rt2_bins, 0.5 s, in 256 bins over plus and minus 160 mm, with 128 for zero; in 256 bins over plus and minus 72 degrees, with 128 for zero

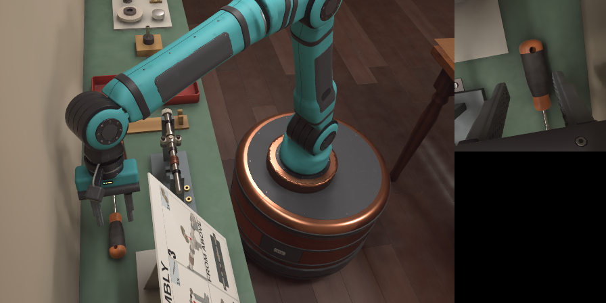R 765 326 926, 3 24 -97, 99 -13 0, 48. Camera 783 827 1684, -29 -59 -75, -93 36 8

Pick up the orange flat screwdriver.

0 133 135 94 128 128 126 145
